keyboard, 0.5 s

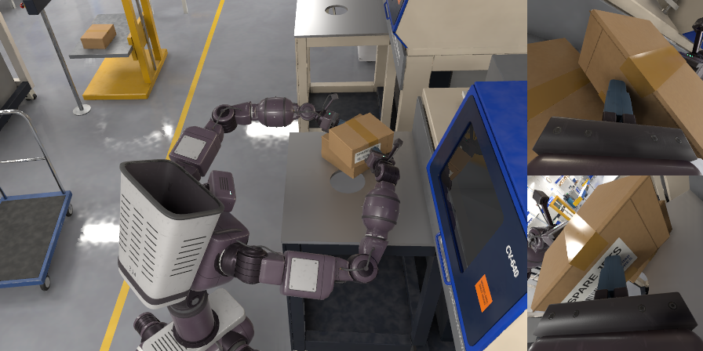R 328 1291 1471, -8 23 97, 90 44 -3, 0. L 240 1287 1631, 90 28 -34, -26 -31 -92, 0. Camera 1500, -5 68 73, 100 8 0

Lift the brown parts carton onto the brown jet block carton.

R> d14 f2 w96 k1 q2 l1 L> d1 f5 w89 q6
